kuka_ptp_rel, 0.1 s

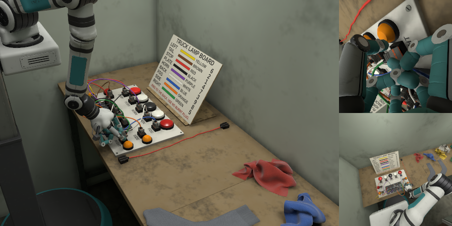R joints 63 63 135 142 50 57, 317 -245 51, 59 -12 -80, -1 99 -15, 26, tips 0 -32 147, 25 -10 108, -4 -5 133, -13 19 147, 20 6 93. Torso joints 876. Base. Camera -78 -1348 894, 42 73 -54, 87 -49 1

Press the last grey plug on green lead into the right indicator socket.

PTP_REL {A1 -1.14, A2 -0.81, A3 0.59, A4 1.56, A5 -0.78, A6 0.18}
GRIP(23.6)
SET_ring({ring_x -0.1, ring_y 1.3, ring_z -0.1})
